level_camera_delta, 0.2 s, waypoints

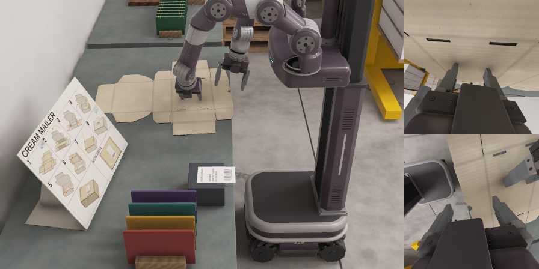R 76 1046 1786, -23 97 1, -97 -23 2, 94. L -74 1082 1768, 7 82 57, -99 0 13, 61. Base. Camera 1103, -2 58 81, 100 3 0

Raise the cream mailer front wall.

R500500500 L523506502500503499501
